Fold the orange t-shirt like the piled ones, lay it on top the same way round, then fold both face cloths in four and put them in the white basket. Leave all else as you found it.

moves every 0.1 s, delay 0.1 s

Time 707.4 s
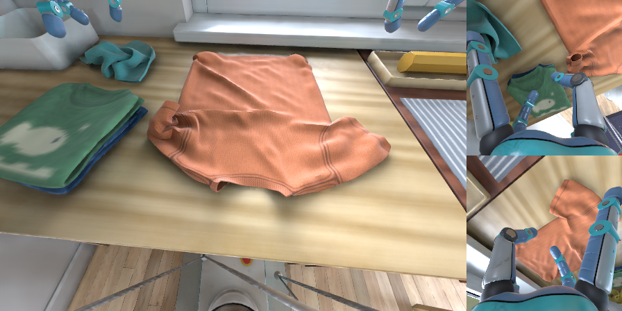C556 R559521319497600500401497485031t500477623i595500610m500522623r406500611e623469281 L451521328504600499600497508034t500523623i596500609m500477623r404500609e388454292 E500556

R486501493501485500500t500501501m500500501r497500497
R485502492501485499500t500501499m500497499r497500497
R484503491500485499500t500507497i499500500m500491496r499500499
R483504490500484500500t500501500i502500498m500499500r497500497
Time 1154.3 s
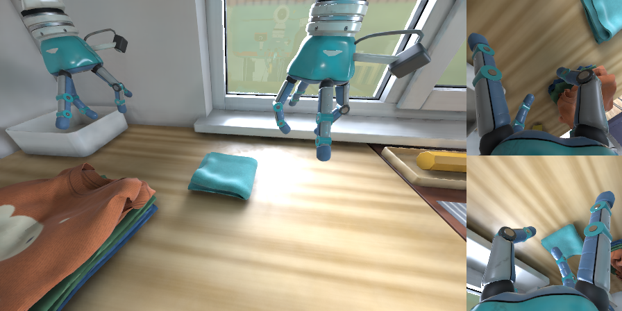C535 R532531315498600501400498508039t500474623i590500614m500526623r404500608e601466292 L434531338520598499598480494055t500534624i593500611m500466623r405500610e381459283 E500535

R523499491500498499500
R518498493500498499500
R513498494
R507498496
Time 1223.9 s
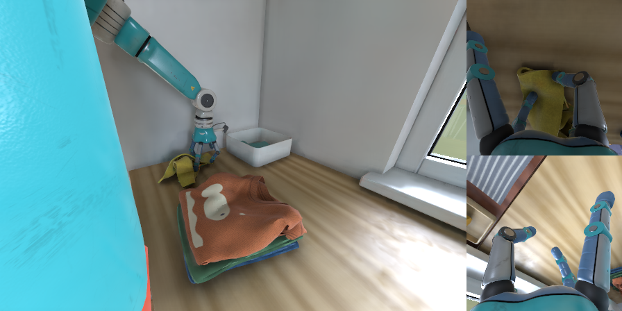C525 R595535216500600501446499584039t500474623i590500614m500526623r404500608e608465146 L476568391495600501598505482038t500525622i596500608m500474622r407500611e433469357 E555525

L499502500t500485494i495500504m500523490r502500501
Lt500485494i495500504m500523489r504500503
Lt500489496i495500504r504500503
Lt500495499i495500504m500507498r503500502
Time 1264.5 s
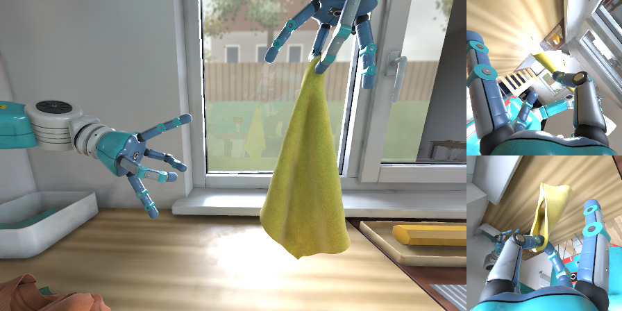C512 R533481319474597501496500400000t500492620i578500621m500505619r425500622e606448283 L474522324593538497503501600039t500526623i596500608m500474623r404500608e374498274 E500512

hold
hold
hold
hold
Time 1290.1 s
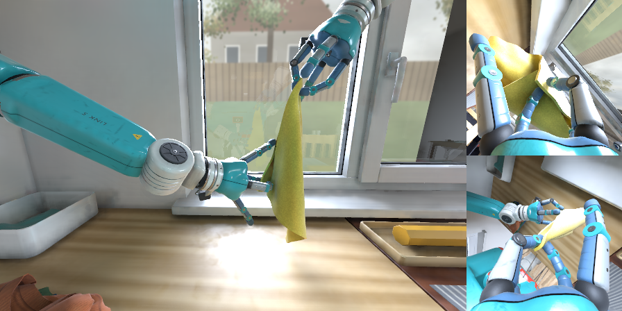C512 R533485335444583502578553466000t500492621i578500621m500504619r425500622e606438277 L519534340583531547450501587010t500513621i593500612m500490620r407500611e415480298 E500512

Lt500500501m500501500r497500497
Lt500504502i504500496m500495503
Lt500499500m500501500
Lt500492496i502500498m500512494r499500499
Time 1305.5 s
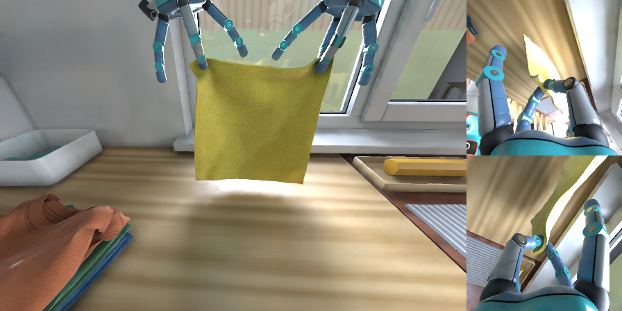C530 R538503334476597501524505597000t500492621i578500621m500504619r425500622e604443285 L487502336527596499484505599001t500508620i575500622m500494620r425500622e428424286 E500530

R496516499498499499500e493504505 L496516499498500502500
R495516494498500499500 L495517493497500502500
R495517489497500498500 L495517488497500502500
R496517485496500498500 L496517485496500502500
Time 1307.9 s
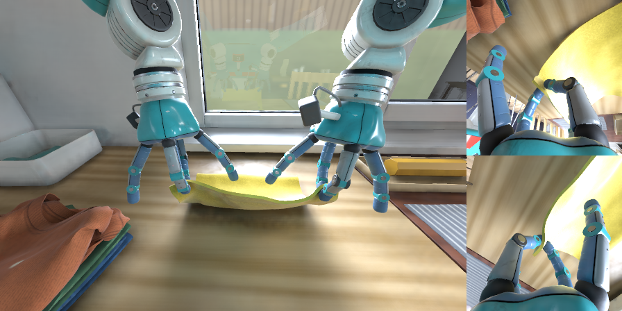C530 R533544298483596477524527593000t500492621i578500621m500504619r425500622e602457290 L482543300515596476483527595001t500508620i575500622m500494620r425500622e434435293 E500530

R500511481e496502502 L500511481499500501500m500521484
R500511481499500500500e497503502 L499511481498500501500
R499510481499500499500e498505502 L499510481
R500509482e497507502 L500509483499500501500
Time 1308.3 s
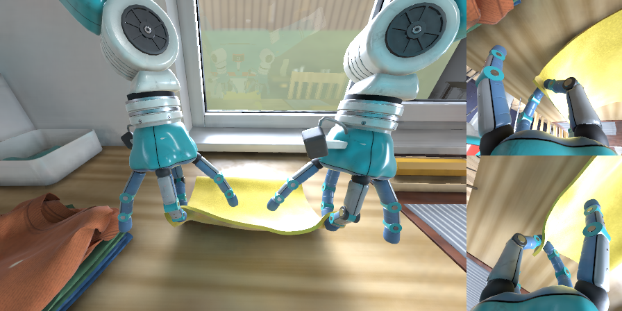C530 R533549290484596475524528593000t500492621i578500621m500504619r425500622e601459291 L482548292514595474483529594001t500508620i575500622m500494620r425500622e437437293 E500530

R500507485499500500500e496503502 L500508485
R499505489e496502502 L500505488
R500504492499500500500e499503501 L499504491499500500500
R500501495e501503500
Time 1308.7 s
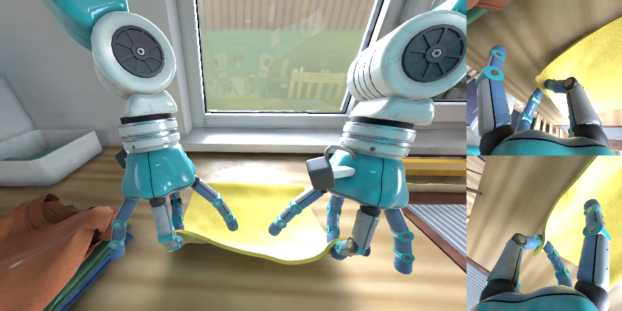C530 R533554284485595474524529592000t500492621i578500621m500504619r425500622e600461292 L482553286513595473483529594001t500508620i575500622m500494620r425500622e441439293 E500530

L500500498
hold
hold
hold
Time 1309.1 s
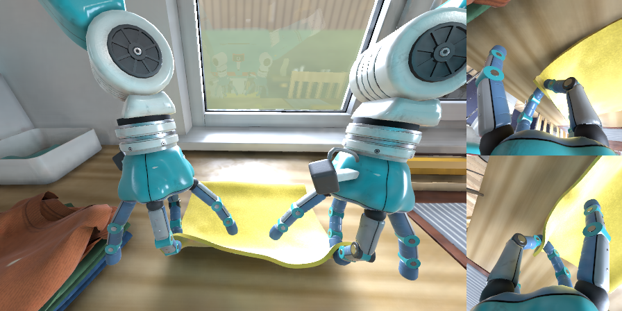C530 R533553283485595473524530592000t500492621i578500621m500504619r425500622e600460292 L482552285513595472483530594001t500508620i575500622m500494620r425500622e440438293 E500530

R500498501501500500500 L500497501501500500500
R500496503 L500494503502499500500
R501493505502501499500 L500492505503499500500
R501491507504501499500 L500491507503499500500
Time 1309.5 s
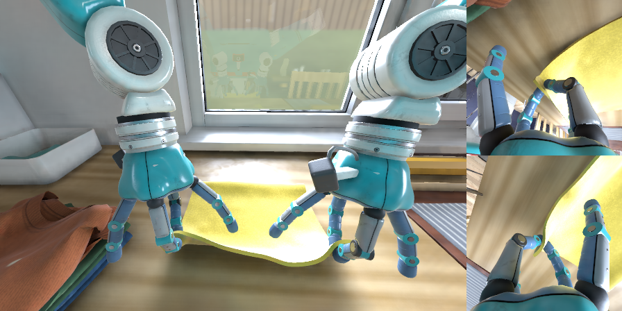C530 R533552283485595474524529593000t500492621i578500621m500504619r425500622e600460292 L482551285513595473483529594001t500508620i575500622m500494620r425500622e441437293 E500530

R500490508504501500500 L500490510504499500500
R500491510504501500500 L500489511505499501500
R501492511504502499500 L500490512505499501500
R501492511504502499500 L501492513504498500500
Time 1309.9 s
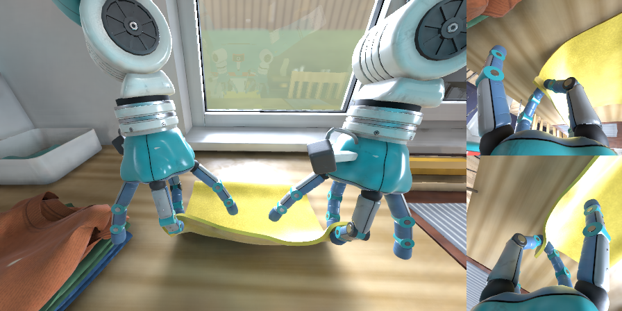C530 R533549287485597479526524594000t500492621i578500621m500504619r425500622e600456291 L482548290513597479481523595001t500508620i575500622m500494620r425500622e441433291 E500530

R500493512 L500494514
R500494514501500500500 L500494514501500500500
R501495514 L501495514
R501495514 L501495514
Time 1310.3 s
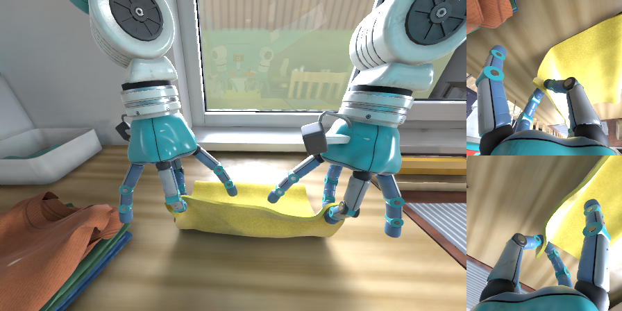C530 R533546293486598483528520594000t500492621i578500621m500504619r425500622e601455290 L482545296514598483480520596001t500508620i575500622m500494620r425500622e440431290 E500530

R501496514 L500496515
R500497514 L500496515
R500498514 L500498515499500500500
R501499513498500500500e495503503 L501499514498500500500
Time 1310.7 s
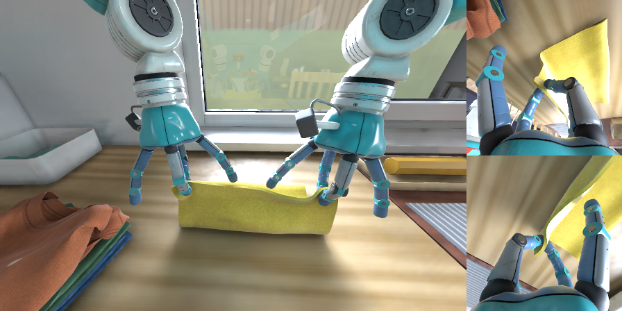C530 R534545300486598483528520594000t500492621i578500621m500504619r425500622e601455290 L482544303513598483480520596001t500508620i575500622m500494620r425500622e438433291 E500530

R501502513497500500500 L501502514497500501500
R500504513496500499500 L500504514496500501500
R500506513496500499500 L500507514495500501500
R500507513496500500500 L500507514496500500500
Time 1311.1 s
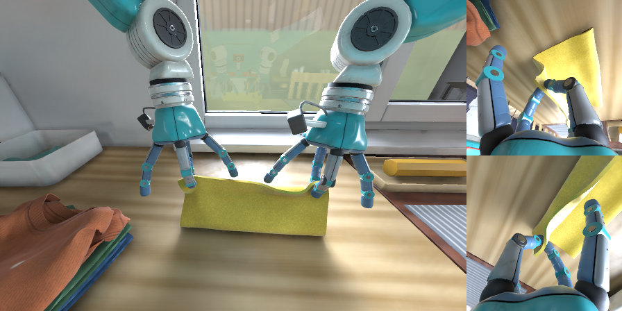C530 R534547306486597479528524593000t500492621i578500621m500504619r425500622e599459292 L483546309512597478480524595001t500508620i575500622m500494620r425500622e436440294 E500530

R501508512496500500500 L501508513496500500500
R501508512495500499500 L501508512496500501500
R500509511495499499500 L500509512495501501500
R500509511495499499500 L500509512495501501500
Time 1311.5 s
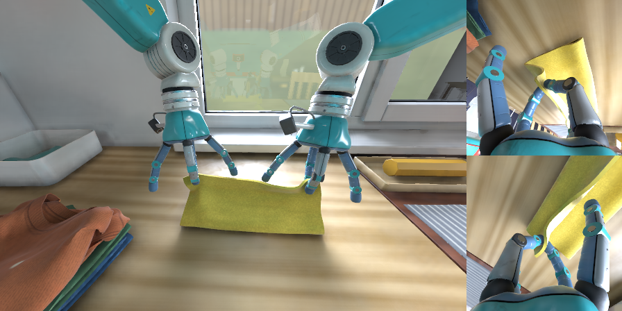C530 R535551311487595472528531591000t500492621i578500621m500504619r425500622e596465294 L483550315512595472479530593001t500508620i575500622m500494620r425500622e436449297 E500530

R500509510495499499500 L501510511495500502500
R500510510495500499500 L501510510495500502500
R501511510495500499500 L501511509495501501500
R501512509495499498500 L500511510495501501500e505532503
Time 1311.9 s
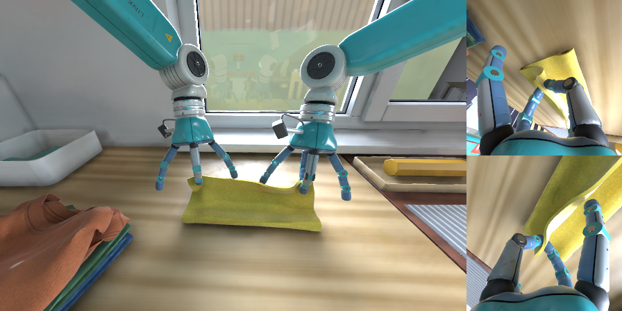C530 R535556316488593464527538589000t500492621i578500621m500504619r425500622e591471296 L483555320509593464479537590001t500508620i575500622m500494620r425500622e439459299 E500530

R500510508495499498500 L500510509495501502500
R500508506495499499500 L500508507495500502500
R500505504496499499500 L501506504496500502500
R500504503497500499500 L501505502497501501500
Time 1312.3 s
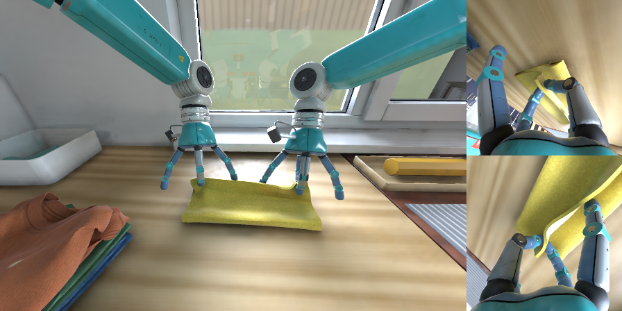C530 R535560319490590456527544585000t500492621i578500621m500504619r425500622e585478297 L483559324507590457479544587001t500508620i575500622m500494620r425500622e442471299 E500530

R499502501498500499500
L500499500499500500500
hold
hold
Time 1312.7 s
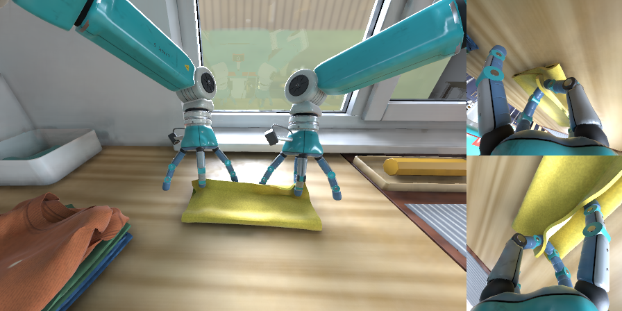C530 R535561320492588453527547584000t500492621i578500621m500504619r425500622e582481297 L483560325506588454479547586001t500508620i575500622m500494620r425500622e445476299 E500530

hold
R500498500503499500500 L500499499503501500500
R500498500505498501500t500510494i504500497m500487491r494500497 L500498499505503500500t500491495i505500498m500515490r495500498
R500498500506497501500t500501499i513500492m500500499r488500494e503490500 L499497500506503500500t500500499i514500492m500502498r486500492
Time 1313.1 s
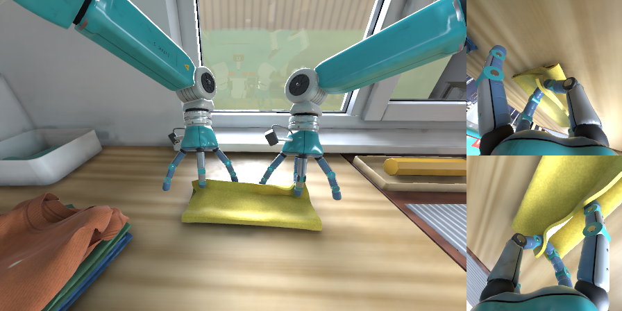C530 R535561320492589456526545585000t500492621i578500621m500504619r425500622e583480297 L483560325505589456480545587001t500508620i576500622m500494620r424500622e445475299 E500530

R501499500506497500500t500493502i514500491m500511503r484500491 L499498500506502500500t500508502i516500491m500491502r484500491
R501499501507498499500t500492502i512500492m500512504 L500499501506502500500t500509503i515500490m500489503r486500491
R500499501507499500500t500492502i507500494m500512504r491500493 L500499501507502500500t500509503i510500493m500488503r490500493
R500499501507499500500t500495501i505500495m500507502 L500498501507501500500t500504501m500493501
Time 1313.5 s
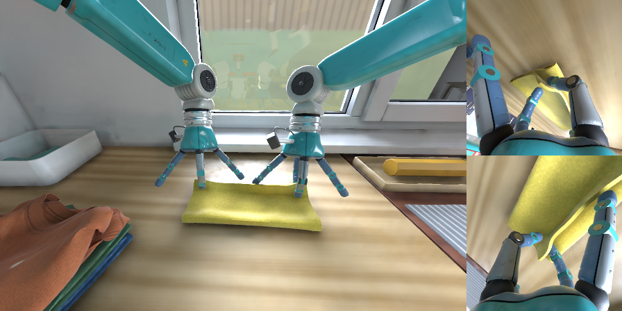C530 R535562321494593465523536590014t500485623i592500612m500513622r409500613e584476297 L483561326503593464484537592017t500516623i593500611m500486622r408500612e444470299 E500530

R500499501507498500500t500496500m500505500 L500498502507501500500t500503500m500496500
R501498501506498500500r497500497 L499499502507502500500m500498500e498493501
R501498502506498499500 L500499502506502500500i502500498
R500499504506498499500i500500501 L500499503506502500500
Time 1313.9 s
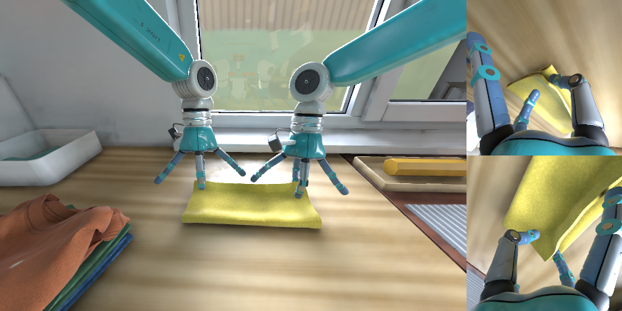C530 R536562322495596473521527594024t500481623i596500608m500519623r407500612e586474297 L483561327503596473486527595026t500520623i595500610m500481623r404500609e442466299 E500530

R501499505505498499500 L499499505505502501500
R502499506505498499500i500500501 L499498506505502501500
R501499507505498499500 L499498506505502501500
R501499507505498500500 L499498506505502500500
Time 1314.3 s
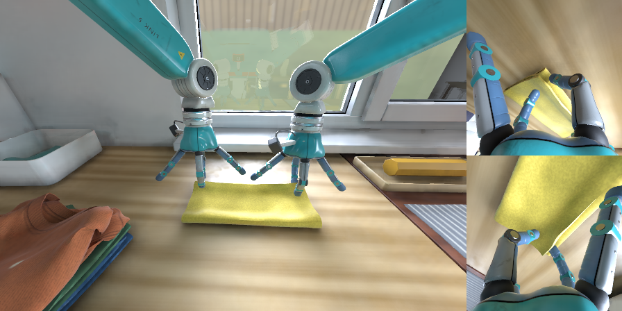C530 R536562325497598481518519596025t500480623i596500609m500519623r408500612e586472297 L483561330501598481488519597026t500520623i595500610m500480623r404500608e443464299 E500530

R501498507505498500500t500499500i501500499m500501500 L499499506505502500500t500501500m500499500e498501501
R501498507505498499500 L499499507505502501500e499501500
R501499507504498499500 L499499506504502501500
R501499507504498499500 L500498506504502500500
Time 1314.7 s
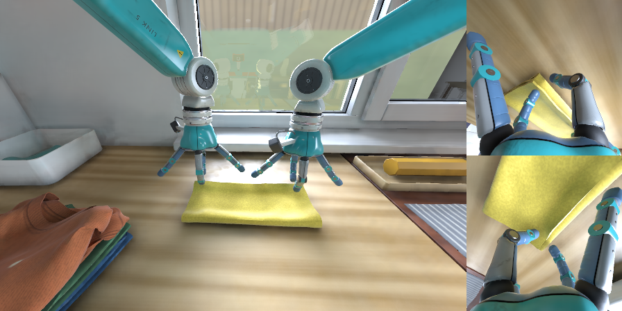C530 R537562329499599488516512598027t500480623i595500610m500520623r408500612e586471297 L482561333500599488491512599028t500521623i595500610m500480623r404500608e443463299 E500530

R502499506504498500500 L499499506504502500500
R501498507504499500500 L499498506504502500500
R501498506503499500500 L499498506503501500500
R501498506503499500500 L499498506503501500500
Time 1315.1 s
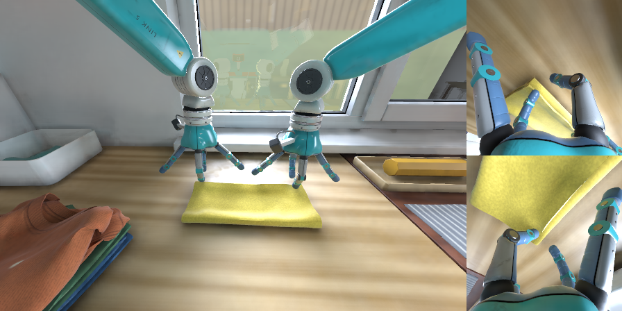C530 R537562332500600493514507599027t500479623i595500610m500520623r408500612e585470297 L482561336500600493494507600028t500521623i595500610m500480623r404500608e443462299 E500530

R502498507503499500500e500500500 L499498507503501500500e497503501
R502498507503499500500e499498500 L499497506503501500500e495503502
R501498507502499500500 L498498506502501500500e495505501
R501497507502499500500 L499498506502501500500
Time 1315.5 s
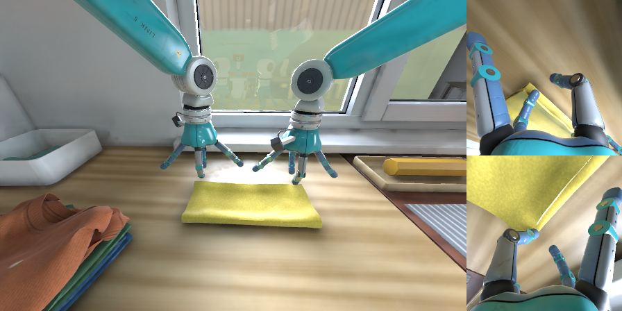C530 R538562335500600497512503599027t500479623i595500610m500520623r408500612e585470297 L482560339500600497496503600028t500521623i595500610m500480623r404500608e442463299 E500530

R501497506503499500500 L499498506503501500500
R501498503 L500498503
hold
hold
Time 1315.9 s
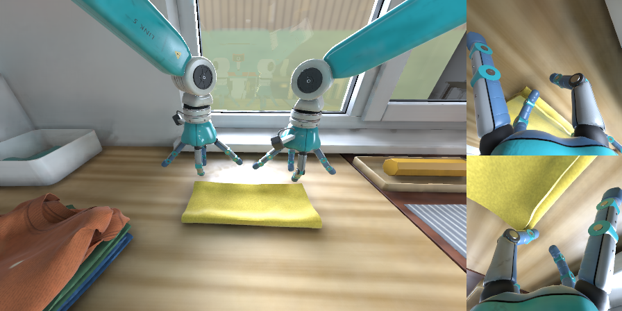C530 R538562338500600500511500599027t500479623i595500610m500520623r408500612e585470297 L481560342500600500497500600028t500521623i595500610m500480623r404500608e442464299 E500530

hold
R501494500500498500500t500499500m500501500 L499494500500502500500m500499500
R502489500500495500500t500497500m500503500 L498490500500504500500t500502500m500498500
R503484500500493500500 L498485501500507500500
R505481500500492500500t500496500m500504500 L497482501500509500500t500503500m500497500
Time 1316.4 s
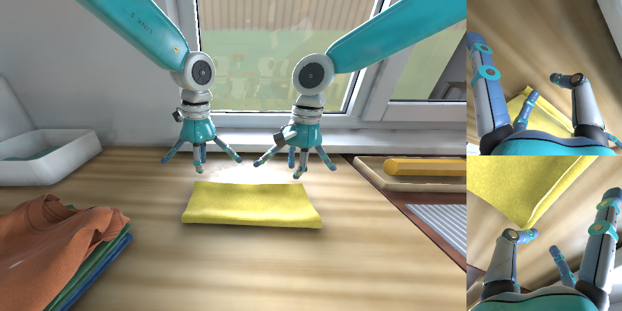C530 R539559338500600500506500600031t500478623i595500610m500522623r408500612e586469297 L481558342500600500501500600030t500522623i595500610m500478623r404500608e441462299 E500530

R507479499500489500500 L494480500500510500500
R507478499500487500500t500497500m500504500 L493479499500512499500t500502500m500497500
R507480499500486500500t500498500 L493479500500513499500
R507483498500486501500t500497500m500503500 L492481499500512500500t500502500m500498500
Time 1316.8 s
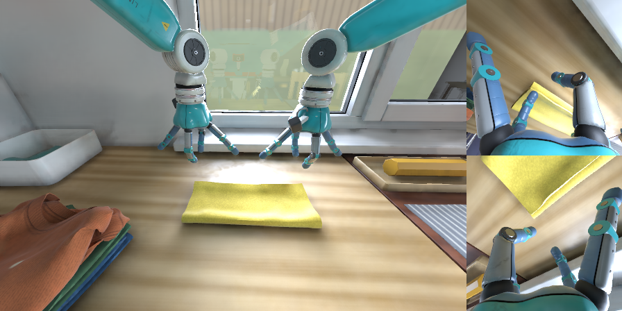C530 R542550338500600500489500599038t500474623i595500610m500526623r408500612e590464296 L479550342501600500518500598036t500524623i595500610m500476623r404500608e437457299 E500530

R507485497501485501500t500498500e509489496 L490483498500512501500
R507486496501484501500t500498500m500502500 L489483498500512500500m500499500
R506487494500484502500m500502500 L488484497500512500500t500501500m500499500
R507487492500484502500t500498500m500502500 L487485495500512500500t500501500m500498500
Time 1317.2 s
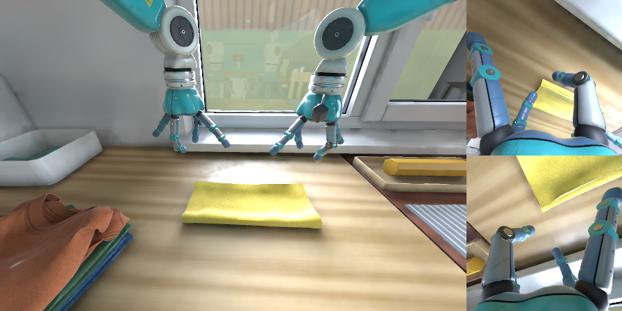C530 R545545337498600501466499594043t500471623i595500610m500528623r408500612e594459294 L474543342500600500535499594039t500526623i595500610m500474623r404500608e432452298 E500530

R508488490501484502500m500502500 L486485494499512500500t500501500m500499500
R507489489501484501500t500498500m500502500 L485486494499512500500t500502500m500498500
R506491488501484501500m500502500 L484487493500512500500t500501500m500499500
R506492488500484502500t500498500m500502500 L484489492500512500500t500501500m500499500
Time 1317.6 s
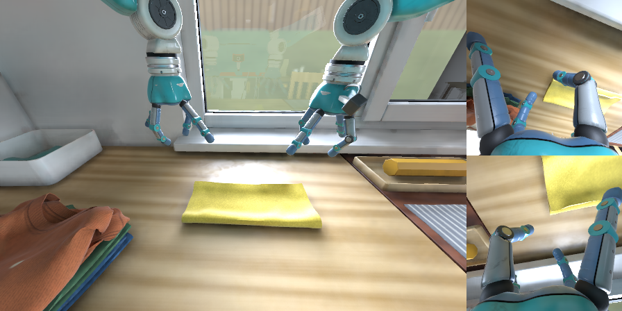C530 R548540333496600501444497583047t500469623i595500610m500531623r408500612e600457291 L468537340500600500552500585042t500528623i595500610m500473623r404500608e425447297 E500530

R506494488500486502500 L484491492500511500500
R505496488500488501500 L486492493500509500500
R504497490500491501500m500501500 L489494495500507500500
R503498493500494501500 L492496496500505500500
